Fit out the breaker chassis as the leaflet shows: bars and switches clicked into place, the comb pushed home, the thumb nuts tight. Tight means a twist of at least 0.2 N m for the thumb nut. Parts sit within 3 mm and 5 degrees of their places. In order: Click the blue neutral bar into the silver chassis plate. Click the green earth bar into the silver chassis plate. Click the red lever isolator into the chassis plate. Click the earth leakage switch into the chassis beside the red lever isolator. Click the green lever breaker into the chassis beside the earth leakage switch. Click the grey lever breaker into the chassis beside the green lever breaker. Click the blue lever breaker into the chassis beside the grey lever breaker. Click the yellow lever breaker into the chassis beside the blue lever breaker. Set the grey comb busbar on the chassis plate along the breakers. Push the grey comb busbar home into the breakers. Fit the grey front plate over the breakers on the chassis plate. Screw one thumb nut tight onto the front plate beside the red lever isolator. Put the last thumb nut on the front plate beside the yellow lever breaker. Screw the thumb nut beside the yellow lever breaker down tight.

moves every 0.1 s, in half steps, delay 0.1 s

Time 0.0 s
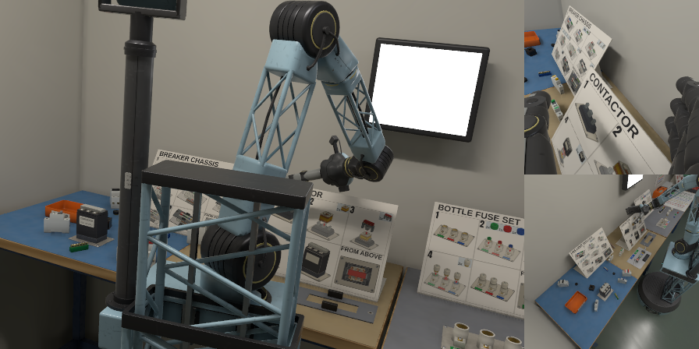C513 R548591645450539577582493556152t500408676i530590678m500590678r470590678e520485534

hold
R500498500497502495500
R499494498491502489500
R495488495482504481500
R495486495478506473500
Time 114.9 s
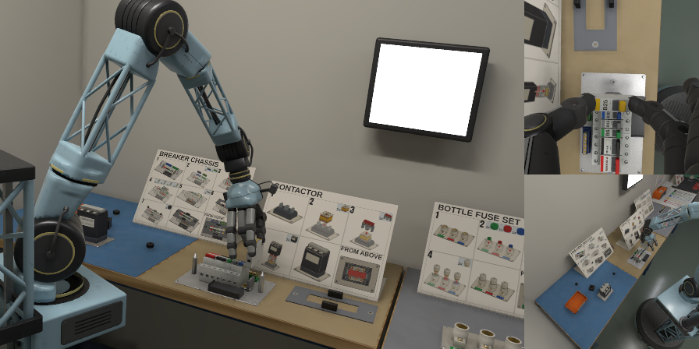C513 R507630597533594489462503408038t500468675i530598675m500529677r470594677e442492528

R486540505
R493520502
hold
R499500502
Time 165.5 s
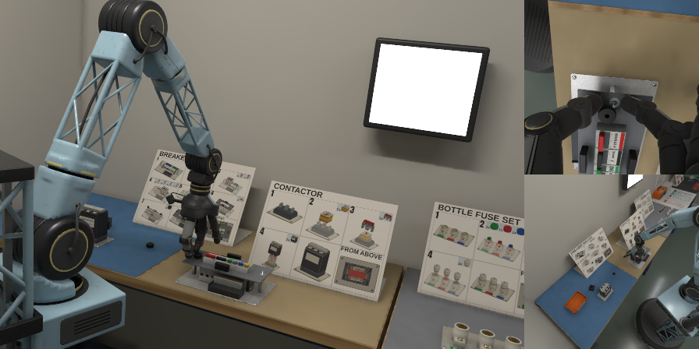C513 R462649614496600499532502595024t500475675i530612667m500522678r470613666e427493547

R502498499i500510492r500509493
R502494499i500508494
R501488498
R500482500r500501499
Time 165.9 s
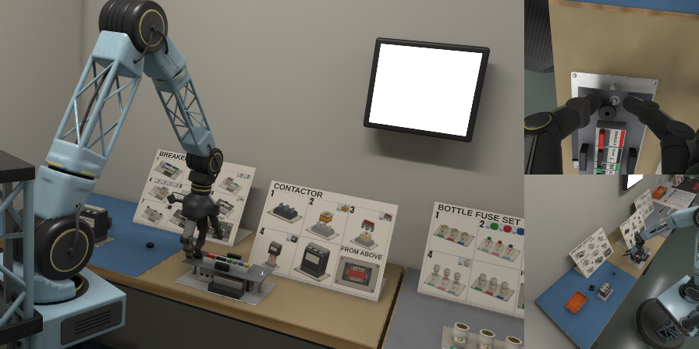C513 R462648613496600499532502595029t500473676i530624658m500525678r470624658e427493547

R500480500i500501499
R500480500i500502498
R500482500
Rr500502498
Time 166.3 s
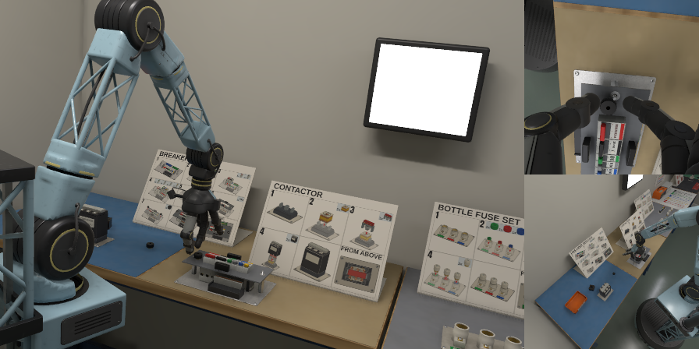C513 R462644613496600499533502595029t500473676i530623659m500525678r470623659e425491545

Ri500503497
R500500500
hold
R500498500500502500500r500503497
R502496501501504498500
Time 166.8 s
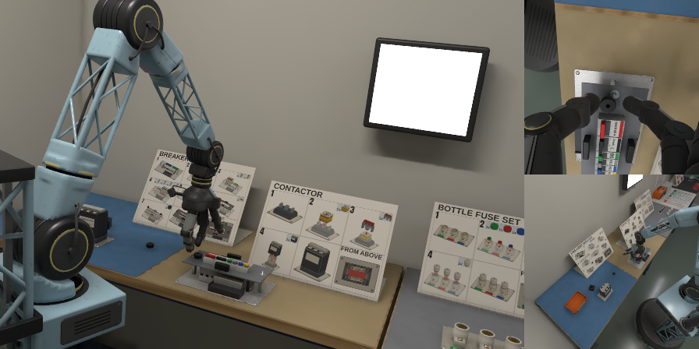C513 R462643613496600499533502595029t500473676i530622659m500525678r470623659e425491544

R504494501501506496500
R503492503502506494500
R503494503502504494500
R501502502
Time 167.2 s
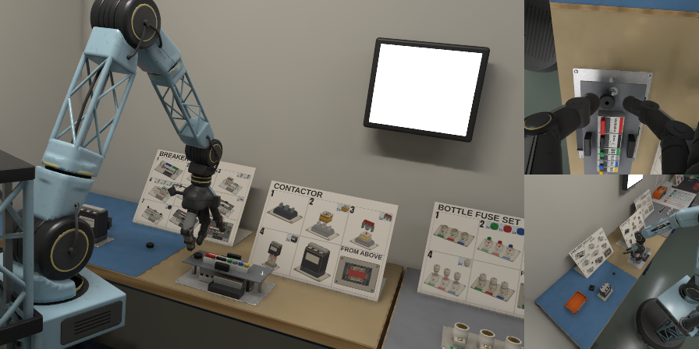C513 R463642614499600500536500593029t500473676i530622659m500525678r470622659e423490543

R500510500
R500518500500502500500
R500522500
R500522500
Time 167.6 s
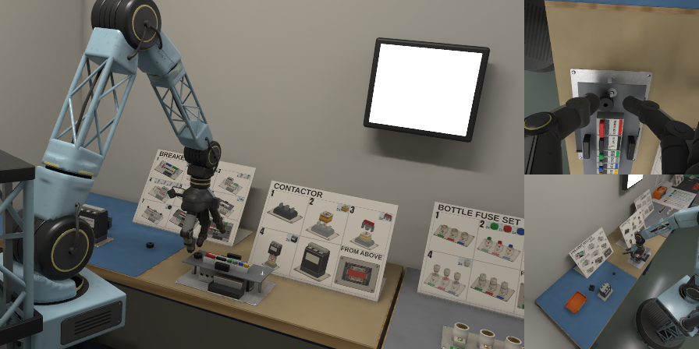C513 R463644614500600500537500593029t500473676i530622659m500525678r470622659e423491544

R498516501
R484508504
R472502505
R464500488
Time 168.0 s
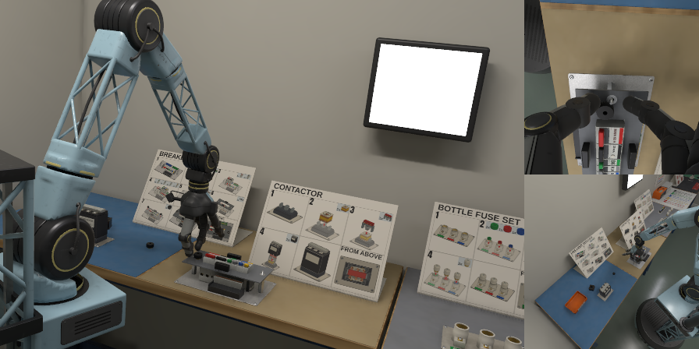C513 R462647614500600500538500593029t500473676i530622659m500525678r470622659e424492546

R471500471
R504498470
R539500479
R555500480
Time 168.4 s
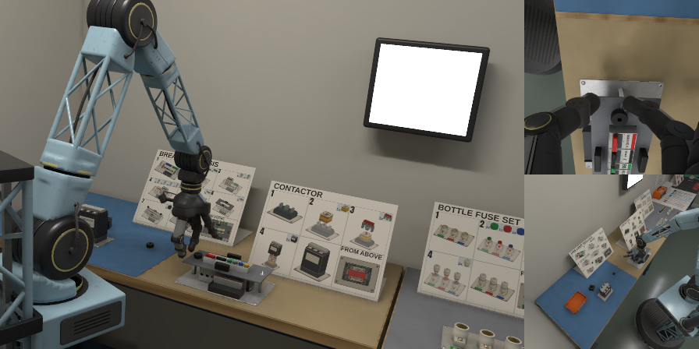C513 R459647610500600500537500593029t500473676i530622659m500525678r470622659e422490543

R552500485
R545498527
R534500567
R497502564
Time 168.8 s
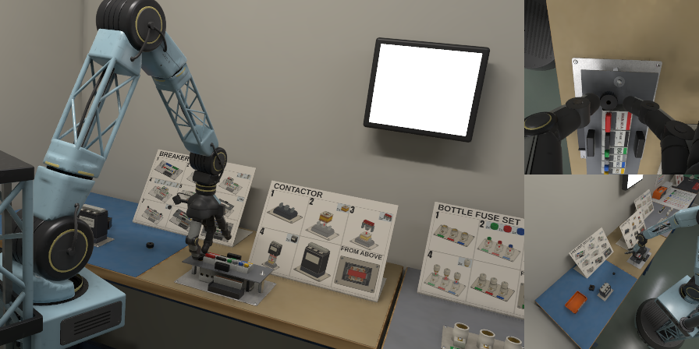C513 R469647612500600500537500593029t500473676i530622659m500525678r470622659e426492544

R462500533
R447498519
R448500515
R453500473
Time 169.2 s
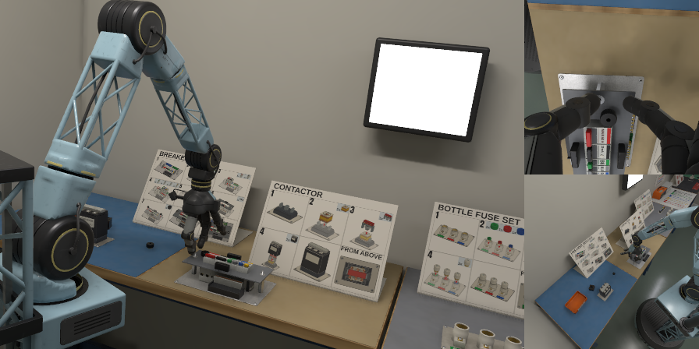C513 R463647619500600500537500593029t500473676i530622659m500525678r470622659e426493550

R465498430
R501498434
R538500467
R555502482
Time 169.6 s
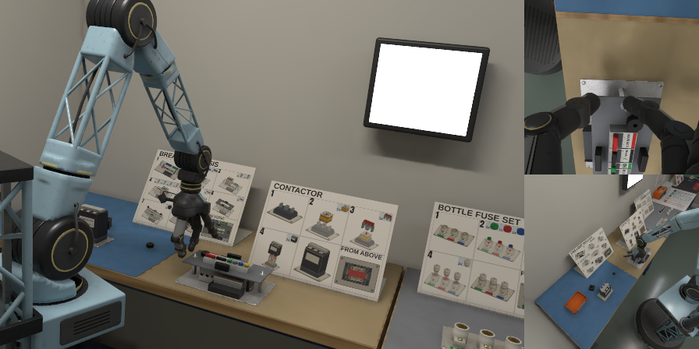C513 R459647610500600501537499593029t500473676i530622659m500525678r470622659e422490543

R552500485
R547498527
R537500568m500501501
R499502564
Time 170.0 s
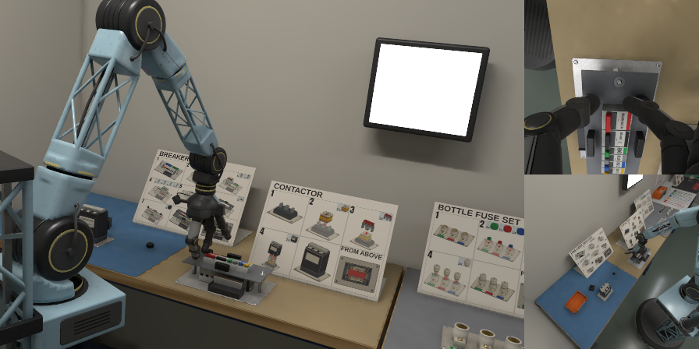C513 R469647612500600500537500593028t500473676i530622659m500524677r470622659e426492544

R461500531
R445498518
R448500515
R455502475
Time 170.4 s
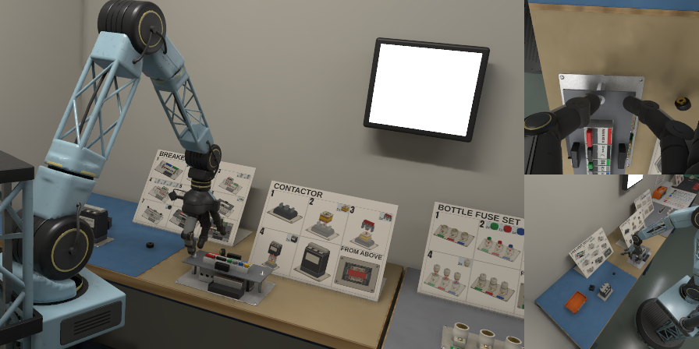C513 R462647620500600500537500593029t500473676i530622659m500525678r470622659e426493549

R467498431
R501498434
R538500467
R555502482
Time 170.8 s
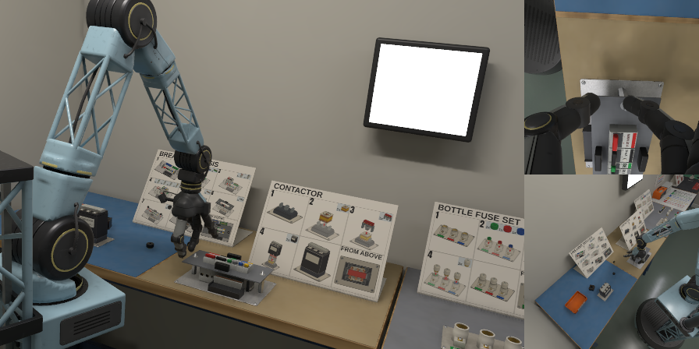C513 R457647610500600501537499593029t500473676i530622659m500525678r470622659e422490543

R552500485
R545498527
R534500567
R499502564
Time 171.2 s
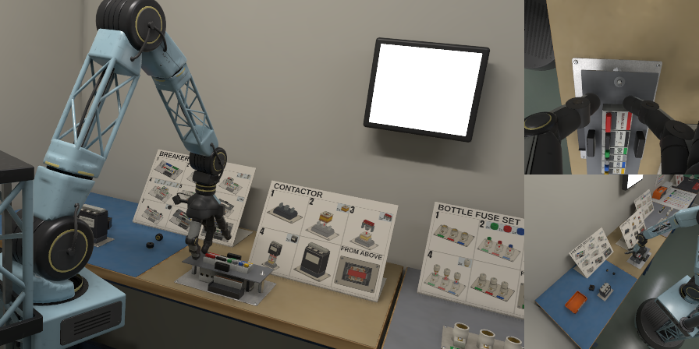C513 R469647612500600500537500593029t500473676i530622659m500525678r470622659e426492544

R462500531
R447498519
R448500515
R455500475
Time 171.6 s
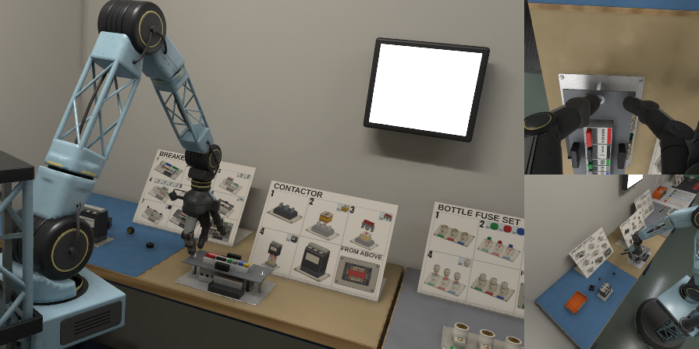C513 R462647620500600500537500593029t500473676i530622659m500525678r470622659e426493549

R465498432
R501498436
R533500470
R535502495
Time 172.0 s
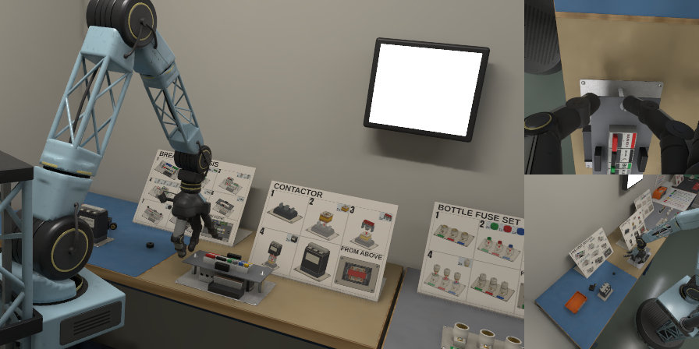C513 R459647610500600501537499593029t500473676i530622659m500525678r470622659e422490543

hold
hold
hold
R520500487
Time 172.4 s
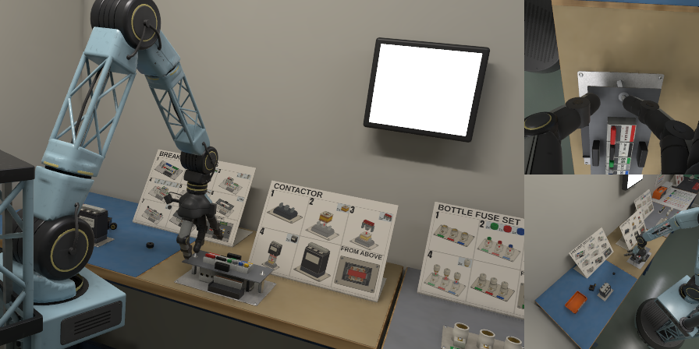C513 R462647610500600500537500593029t500473676i530622659m500525678r470622659e423491543

R538500481
R546500521
R538500566
R501502566
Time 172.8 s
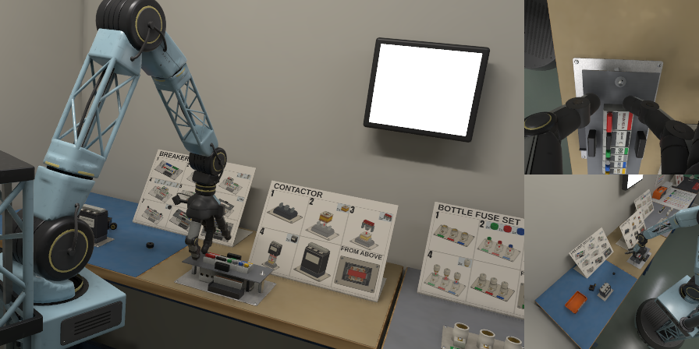C513 R468647609500600500538500593029t500473676i530622659m500525678r470622659e426491544

R466500534
R447496519
R448498517
R454502479
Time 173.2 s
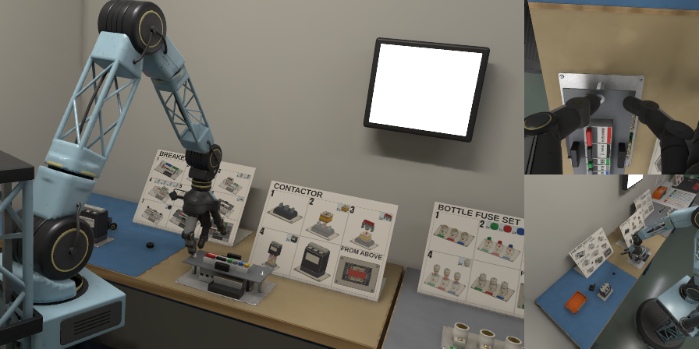C513 R462647620500600500537500593029t500473676i530622659m500525678r470622659e426493549

R464500434
R497498433
R535500464
R553502479
